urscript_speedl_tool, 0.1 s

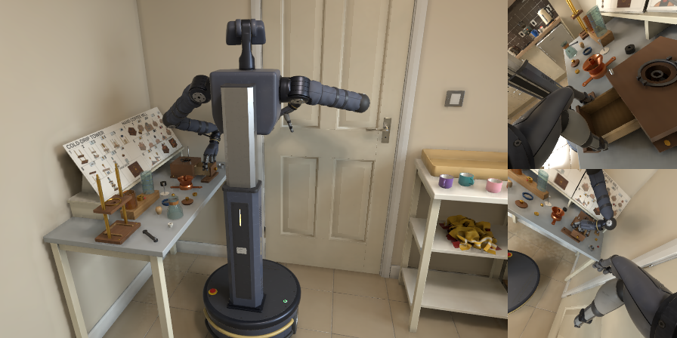R 140 493 1859, 0 100 0, -93 0 38, 96, tips 15 -12 123, 21 106 124, 4 106 125, -13 107 122, -28 104 102. L -288 720 1921, -8 100 -1, 24 3 97, 80, tips 15 1 125, 24 -96 127, 6 -91 126, -10 -43 56, -22 -42 51. Base. Camera 1541, -1 36 93, 100 3 0

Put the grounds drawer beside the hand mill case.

speedl(in_tool([0.000, 0.000, 0.000, 0.00, 0.00, 0.00]), a=5) # right
rq_move(0) # right
set_thumb([0.000, 0.000, 0.000]) # right
set_index([0.000, 0.000, 0.000]) # right
set_middle([0.000, 0.000, 0.000]) # right
set_ring([0.000, 0.000, 0.000]) # right
set_little([0.000, 0.000, 0.000]) # right
speedl(in_tool([0.028, -0.003, -0.001, 0.00, 0.00, 0.00]), a=5) # left
rq_move(83) # left
set_thumb([0.000, 0.000, 0.000]) # left
set_index([0.000, 0.000, 0.000]) # left
set_middle([0.000, 0.000, 0.000]) # left
set_ring([0.000, 0.000, 0.000]) # left
set_little([0.000, 0.000, 0.000]) # left
set_base([0.000, 0.000, 0.00])
